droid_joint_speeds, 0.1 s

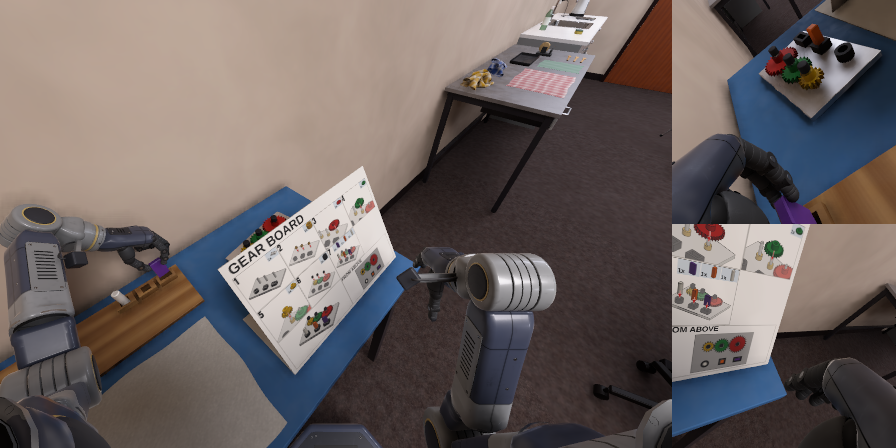R joints -9 17 6 135 -4 -115 0, 387 -181 1010, 0 0 -100, 100 0 0, 96, tips 15 -12 123, 21 106 124, 4 106 125, -13 107 122, -28 104 102. L joints 57 53 -26 55 58 -96 -70, 506 475 925, -3 -3 -100, -74 68 0, 21, tips 15 -28 125, 23 -63 125, 6 -66 126, -10 -42 56, -22 -42 51. Torso joints 615. Base. Head 0 46. Camera 114 2 1477, 70 0 -72, 0 -100 0

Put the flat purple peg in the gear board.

[0.00, 0.00, 0.00, 0.00, 0.00, 0.00, 0.00, 0.00, 0.000, 0.000, 0.000, 0.000, 0.000, 0.000, 0.000, 0.000, 0.000, 0.000, 0.000, 0.000, 0.000, 0.000, 0.000, 0.02, -0.18, 0.00, 0.49, -0.03, -0.14, 0.29, 0.94, 0.000, 0.000, 0.000, 0.000, 0.000, 0.000, 0.000, 0.000, 0.000, 0.000, 0.000, 0.000, 0.000, 0.000, 0.000, 0.000, 0.000, 0.000, 0.00, 0.00, 0.00]
